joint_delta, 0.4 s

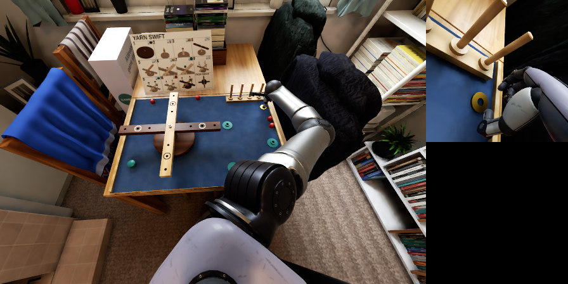R joints 134 114 40 66 49 49 -131, 249 -714 42, -4 0 -100, 27 -96 -1, 24, tips 13 14 90, 13 65 91, 5 37 62, -8 34 56. Torso joints 747. Base. Head -52 59. Camera 91 -56 664, 32 -40 -86, -78 -62 0

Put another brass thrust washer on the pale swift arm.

R502498495499500498503501t499500500i500499500m500500500r500500500 B500500500 E500500
